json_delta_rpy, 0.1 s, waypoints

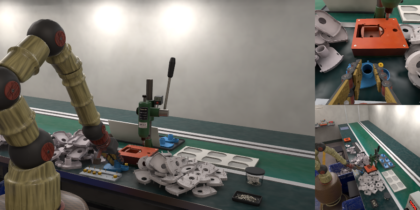R 552 31 45, 73 9 -68, 12 -99 0, 27. Base. Camera -725 -763 596, 89 42 -20, 43 -90 3

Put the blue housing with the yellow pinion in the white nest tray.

{"arm": {"position": {"x": 2.8, "y": -5.6, "z": 33.9}, "rotation": {"roll": 0.1, "pitch": 0.0, "yaw": 0.0}, "grip": 0.12}, "base": {"forward": -0.2, "left": -0.1, "turn_left": 0.0}}
